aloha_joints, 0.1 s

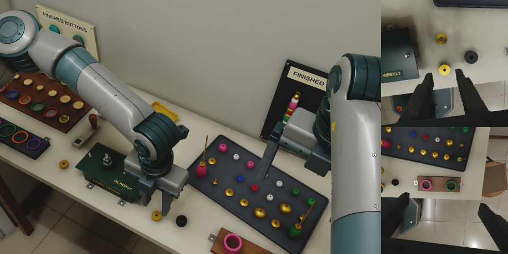R joints 143 58 -115 86 -64 113 -153, 523 -474 292, 0 0 -100, 0 -100 0, 128. L joints 114 -11 -98 88 114 -78 102, 455 -211 66, 0 0 -100, 11 -99 0, 42. Torso joints 560. Camera 136 -456 822, 57 32 -76, 55 -83 7
[1.991, -0.191, -1.715, 1.542, 1.993, -1.370, 1.772, 0.33, 2.496, 1.004, -2.006, 1.497, -1.122, 1.969, -2.665, 1.00, 0.560]

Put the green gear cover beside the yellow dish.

[2.031, -0.140, -1.699, 1.569, 2.031, -1.393, 1.750, 0.39, 2.496, 1.003, -2.005, 1.496, -1.122, 1.970, -2.665, 1.00, 0.559]
